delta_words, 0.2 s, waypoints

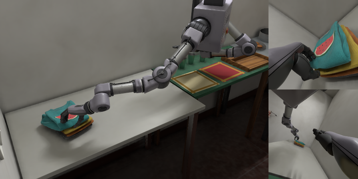R 327 737 1615, -58 65 -50, -63 -74 -23, 29, tips 55 104 74, 30 143 97, 5 154 102, -20 144 98, -44 122 85. L -341 811 1010, -46 88 -16, 85 38 -37, 42, tips 15 -18 124, 23 -76 125, 5 -75 125, -13 -75 122, -34 -76 109. Base. Camera 1703, -1 52 85, 100 2 0

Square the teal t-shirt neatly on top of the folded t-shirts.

R right 0 close 1i500500500m500500500r500499500l500500500 L down 1 open 1t500500500i500500500m500501500r500500500l500500500
